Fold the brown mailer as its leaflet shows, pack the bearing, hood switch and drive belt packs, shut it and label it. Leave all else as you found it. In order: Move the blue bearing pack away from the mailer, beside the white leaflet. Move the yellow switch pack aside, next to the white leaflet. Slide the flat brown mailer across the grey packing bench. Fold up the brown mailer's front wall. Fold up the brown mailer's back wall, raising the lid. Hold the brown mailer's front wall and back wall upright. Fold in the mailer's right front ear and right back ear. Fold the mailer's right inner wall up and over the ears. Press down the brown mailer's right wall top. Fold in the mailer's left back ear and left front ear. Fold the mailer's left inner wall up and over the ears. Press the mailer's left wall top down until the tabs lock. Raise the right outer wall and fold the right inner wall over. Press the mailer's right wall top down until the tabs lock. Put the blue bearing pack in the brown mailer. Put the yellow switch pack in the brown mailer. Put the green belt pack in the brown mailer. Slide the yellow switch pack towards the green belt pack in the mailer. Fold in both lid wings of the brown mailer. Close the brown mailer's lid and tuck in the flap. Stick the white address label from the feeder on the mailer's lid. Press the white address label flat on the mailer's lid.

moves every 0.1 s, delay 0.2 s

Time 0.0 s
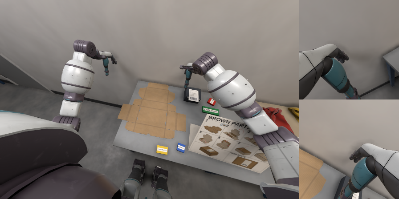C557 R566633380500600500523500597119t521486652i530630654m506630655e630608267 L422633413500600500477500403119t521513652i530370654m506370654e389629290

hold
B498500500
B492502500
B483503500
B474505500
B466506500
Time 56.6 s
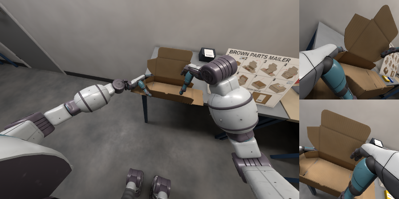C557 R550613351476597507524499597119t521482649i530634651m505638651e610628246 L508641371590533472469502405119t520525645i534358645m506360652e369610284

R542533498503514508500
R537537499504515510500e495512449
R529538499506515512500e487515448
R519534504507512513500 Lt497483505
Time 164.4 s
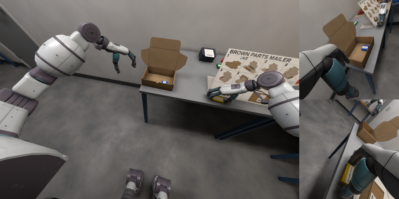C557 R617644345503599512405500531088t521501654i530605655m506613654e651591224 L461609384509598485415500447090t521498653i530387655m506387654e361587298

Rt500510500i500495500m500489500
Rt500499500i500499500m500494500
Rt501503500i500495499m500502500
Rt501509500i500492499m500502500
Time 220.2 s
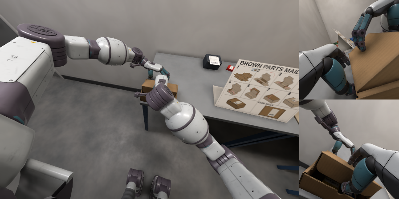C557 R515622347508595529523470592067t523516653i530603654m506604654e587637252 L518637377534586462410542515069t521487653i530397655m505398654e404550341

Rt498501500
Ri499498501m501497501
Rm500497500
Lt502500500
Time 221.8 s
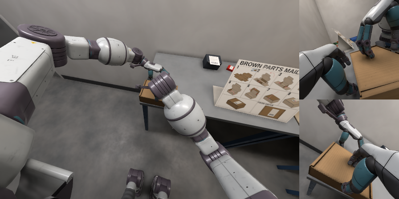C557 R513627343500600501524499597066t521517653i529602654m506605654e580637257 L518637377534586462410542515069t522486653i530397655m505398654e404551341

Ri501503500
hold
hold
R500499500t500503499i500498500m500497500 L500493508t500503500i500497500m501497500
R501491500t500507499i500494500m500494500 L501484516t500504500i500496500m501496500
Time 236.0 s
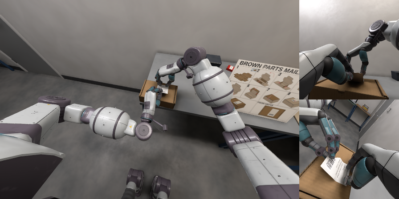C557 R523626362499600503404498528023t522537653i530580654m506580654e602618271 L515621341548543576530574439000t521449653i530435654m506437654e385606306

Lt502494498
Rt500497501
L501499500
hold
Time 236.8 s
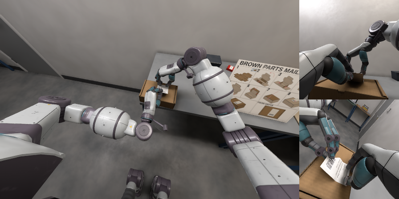C557 R523626362499600502404498528023t522537653i530580654m506580654e602618271 L515620341548543576530574439000t522450653i530435654m506438654e385606306

Rt500499500i500500501m500500501 Lt501496499i500503499m500501499
Rt500498500i500501500 Lt501500500i501500500m500501500
Rt500497501 Lt500501500m500499500
Ri500502500 Lt500501500i500499500
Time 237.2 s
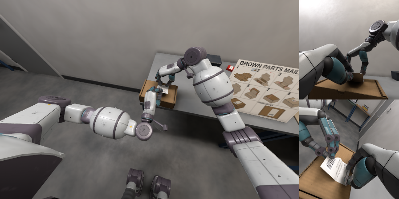C557 R523626362499600502404498528021t522538653i530579655m506580654e602618271 L515620341548543576530574439000t521450653i530435654m506438654e385606306

Rm500500499 Lt500501500i500499500m500498500
Rt500497501 Lt500501500i500498500m500498500
Lt500505500i500495500m500495500
Lt501511500i500491500m500489500
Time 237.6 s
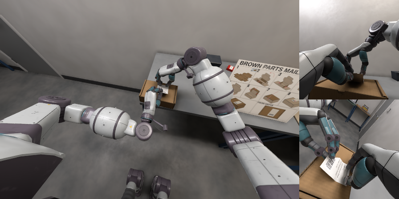C557 R523626362499600502404498528023t521537653i530580655m506580655e602618271 L515620341548543576530574439000t521451653i530434654m505437654e385606306

Rt500496501 Lt501515499i499489500m500487500
Lt501514499
Lt501510499
Lt502506500
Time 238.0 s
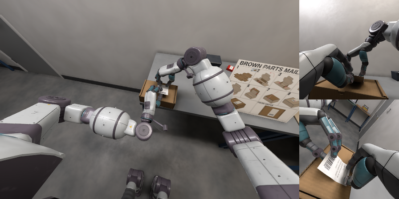C557 R523626362498600502404498528023t521537653i530580654m506580654e602618271 L515620341548543576530574439015t520461653i530425654m505426654e385606306

R501506500500500499500
R500506501499500497500 L501502501t503501501
R499506501499500496500 L501503502t503499501e501499503
R499505501499500496500 L501504502t503498501e501499503
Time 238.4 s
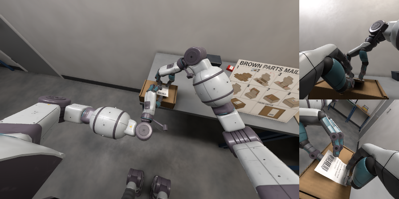C557 R523626362499600502404498528023t521536653i530580654m506580654e602618271 L515620341548543576530574440028t520470652i530421654m505422654e385606306

R500505501499501497500 L501503502t502498501
Rt500500499i500502501 Lt502498501
R502505500500500498500t500502499i500503501 Lt501498501
hold
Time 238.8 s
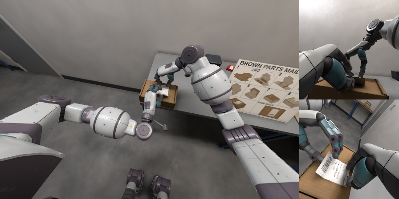C557 R522626362503600501404503528025t521534654i530578654m506580654e602617274 L515621341548543576530574440025t522467653i530421654m505422654e386606306

Ri500503501 Lt501499500
hold
Lt500499500
Ri499504501
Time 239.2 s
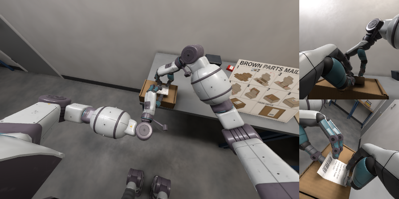C557 R522626362504600501404504528024t521535653i530579654m506580654e602616274 L515621341548543576530574439023t522465654i530421654m505422654e386606306

hold
R502500501500500501500i500504502 Lt499500500
R502495499501500503500i500504502
R498493487
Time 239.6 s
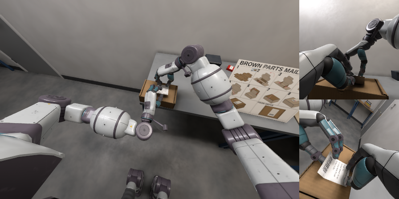C557 R522626362504600501404504528024t521535653i529579654m506580654e602617274 L515621341548543576530574439022t523464654i530421654m505422654e386606306

R494494476i500498499e502507488 Lt499500500
R494501479
R497507488i500498499
R500511496500500502500 L500501500
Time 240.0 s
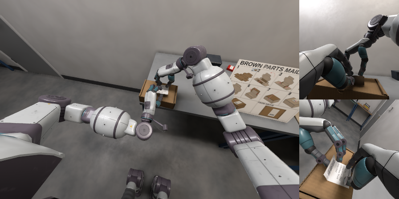C557 R521624357501600502404501528026t521535653i529583656m506580654e603618270 L515621341548543576530574439022t521464654i530421654m505422654e385606306

R501510499500500503500
R500507500499500500500
R499506501499500496500
R499506501 Lt501499499
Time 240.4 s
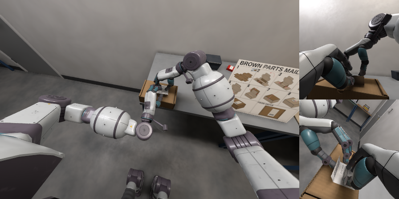C557 R521626354499600502404499528024t521536653i529580655m506580654e603621266 L515622341548543576530574439022t521464654i530421654m505422654e386606306

R500506500500500500500
L499500496t501499499
L498500491
Ri501501501 L497499489
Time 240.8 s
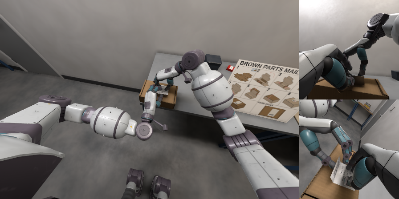C557 R520626354501600502404501528023t521536653i530579654m506580654e603620267 L515622341548543576530574439023t521465653i530421654m505422654e386606306

Rt500500501 L496498486t503495499
R501506501i500502501 L493497480e495502495
L491495476t504493499e494501494
Ri499503500 L493496484t501497500
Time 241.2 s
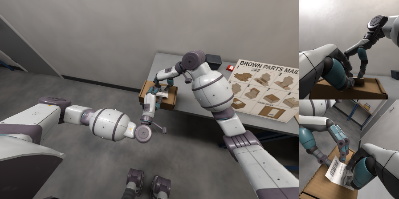C557 R520626353501600501404501528023t523536653i531578654m506580654e603621267 L514622338548543576530574440026t519468653i530421654m505422654e385607304

Rt497498500
Ri500504500 L500502502
Rt497497500 Lt499501500
Ri500503501
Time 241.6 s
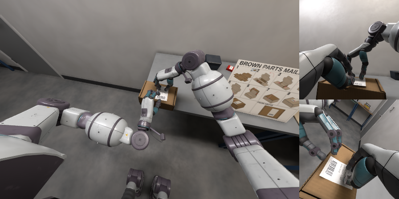C557 R520626354502600502404501529022t523537653i530579654m506580654e603621268 L512620331548543576530574440020t522462653i530421654m505422654e383608303

hold
Rt496497501 L500501501
Rt496497501
Rt496496501
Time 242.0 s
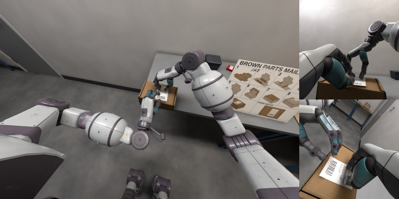C557 R520626354502600502404501529022t523537653i530579654m506580654e603620268 L512621331548543576530574440021t522463653i530421654m505422654e383608303

L501501501
Rt495495500i500504501
L500501501
R503506504 L492497503t500504500i500495500m500495500
R506506508i500504502 L478491507t500508500i500492500m500492500
R508506512 L465489511t500510500i500490500m500489500e463471494
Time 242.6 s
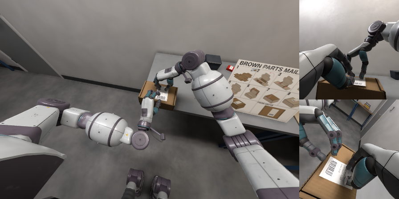C557 R520626354502600502404501529024t521536653i530579654m506580654e603620268 L512621331548543576530574440021t522463653i530421654m505422654e383608303

R508507513 L458489514t500511500i500489500m500489500e457463492
R509507513t502501500 L454491517t500511500i500489500m500489500e454459487
R510507513t503503500i499501500 L452493520t500512500i500489500m500489500e453456481
R510507513t503503500 L450494521t500512500i500489500m500489500e455454478
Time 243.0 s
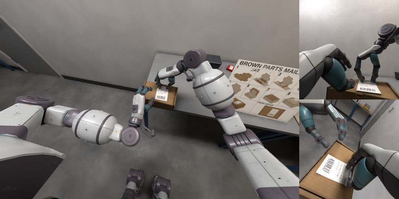C557 R522626357500600501404500528028t518533653i530581656m506580654e603619269 L498616335548543576530574439043t521473653i530410654m505410654e370597300

R509508513 L450494522t500511500i500489500m500489500e458453475
R508508511i499499500 L450494521t500511500i500489500m500489500e462454473
L449494521t500511500i500489500m500489500e466454471
Ri499499499 L461496517t500510500i500491500m500491500
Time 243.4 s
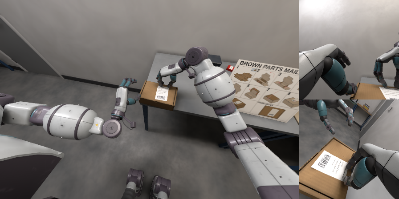C557 R526626362500600501404500528025t522536653i530582655m506580654e603618271 L477613343548543576530574439071t521488653i530396654m505396654e350577291

Ri499498499 L482497509
L497500503
Ri499497500
hold
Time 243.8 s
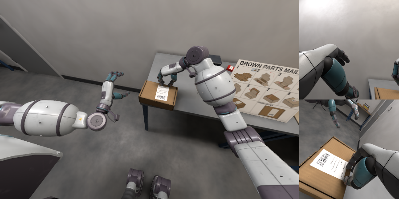C557 R527626363500600502404500528025t521536653i530582655m506580654e604617272 L461611350548543576530574439096t521500653i530384655m505384654e340562281

Ri499496499
Ri499496499
L501502502
Ri500495499
hold
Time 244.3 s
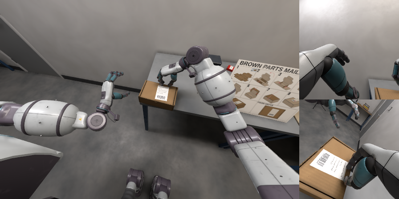C557 R526626363500600502404500528025t521536653i529582655m506580654e603617271 L461611350548543576530574439097t521501653i530384655m505384654e340563281

hold
R503498502i499494499 L501500501
R501489498
R493486476500501500500i500498500
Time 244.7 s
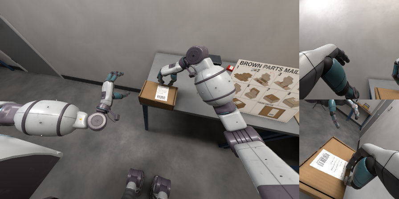C557 R526626363501600502404500528025t522536653i530582655m506580654e603617271 L461611350548543576530574439097t521501653i530384655m505384654e340563281

R486490452i501502501
R482494440500501500500i501503501
R482494439500502500500
R483497442e503515471
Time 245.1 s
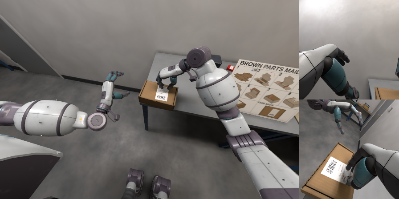C557 R524622352501600502404501529023t521536653i529577654m506580654e605619267 L461611349548543576530574439097t521501653i530384655m505384654e340563280

R484500447499501501500i500501500
R487513458499501501500
R491526470
R496534486
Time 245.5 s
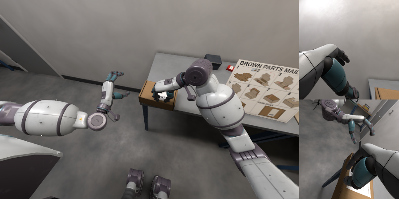C557 R516621326501600503405500532024t521536653i530580655m506580654e608625254 L461611350548543576530574439097t521501653i530384655m505384654e340563281

R499534499
R502522508
R504508511
R504501513
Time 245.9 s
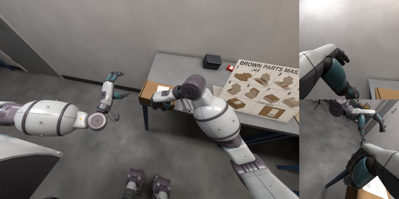C557 R514634321500600502405500532024t521536653i530580655m506580654e608630244 L461611350548543576530574439097t521501653i530384655m505384654e340563281

R504501513
R505500513
R505501513m500500501
R504501514
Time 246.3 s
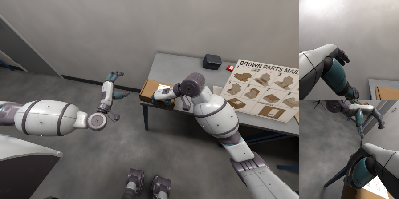C557 R516635326500600502405500532024t521536653i530580655m506580654e608629245 L461611350548543576530574439097t521501653i530384655m505384654e340563281

R503500512
R502500508
R501499502
R499491496
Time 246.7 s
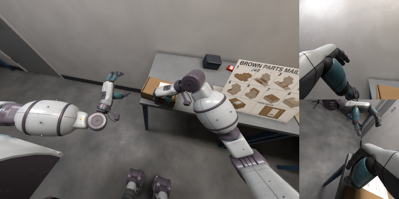C557 R517635331500600502405500532024t521536653i530580655m506580655e608628248 L461611350548543576530574439097t521501653i530384655m505384654e340563281

R498480492e498499505
R498471496m500500499
R499469504
R501476516
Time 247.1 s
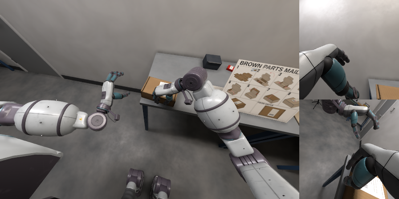C557 R517631330500600502405500532024t521536653i530580655m506580655e608628250 L461611350548543576530574439097t521501653i530384655m505384654e340563281

R504488526
R504497533
R504500534
R503501522
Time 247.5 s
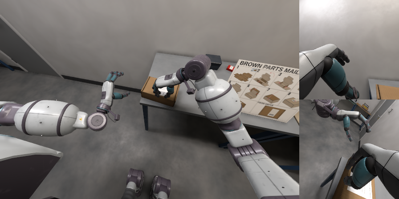C557 R518621338500600502405500532024t521536653i530580655m506580654e607624259 L461611350548543576530574439097t521501653i530384655m505384654e340563281

hold
R500500500
hold
hold
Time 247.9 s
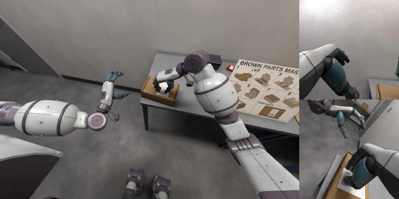C557 R519621345500600501405500532024t521536653i530580655m506580654e605621264 L461611349548543576530574439097t521501653i530384655m505384654e340563281

hold
R503507502500504499500
R506513503500507499500
R505516502
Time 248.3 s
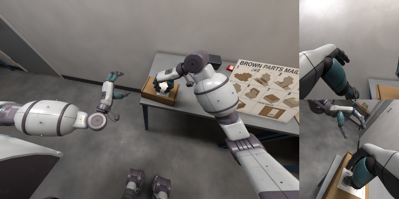C557 R519621345501600502405500533024t521536653i530580655m506580654e605621264 L461611350548543576530574439097t521501653i530384655m505384654e340563281

R502514500
R500509500
R500504501
R502504506
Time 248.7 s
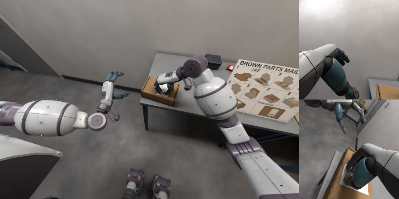C557 R520627346501600502407501538024t521536653i530580655m506580654e605623261 L461611350548543576530574439097t521501653i530384655m505384654e340563281

R504504512
R505504516
R505504517
R505504517t498500500
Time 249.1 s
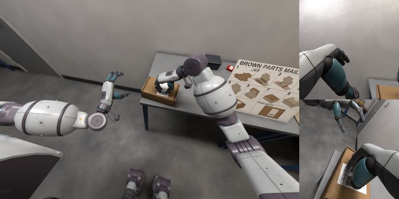C557 R521627349501600501407501538023t523536653i530579654m506580654e605623262 L461611350548543576530574439097t521501653i530384655m505384654e340563281

R505505517t497500500i500502500
R505505516
R505505516t496499500
R505505517i499502501
